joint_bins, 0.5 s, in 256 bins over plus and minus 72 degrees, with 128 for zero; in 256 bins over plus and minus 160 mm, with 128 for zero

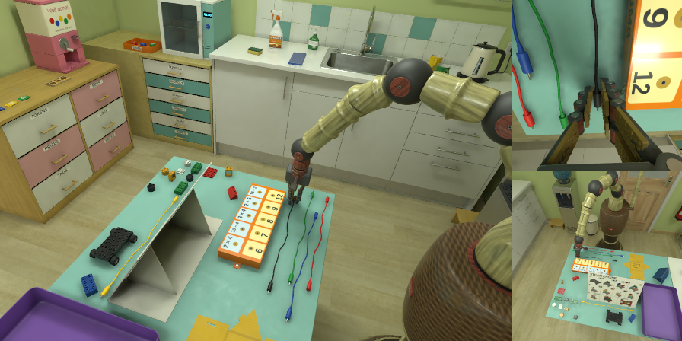R joints 22 43 34 70 -19 29 80, 635 -292 23, 2 -18 -98, 100 8 1, 12. Torso joints 258. Base. Camera 486 689 887, 25 -76 -60, -93 -36 6

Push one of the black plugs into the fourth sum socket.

130 127 125 129 140 131 116 0 128 128 128 128
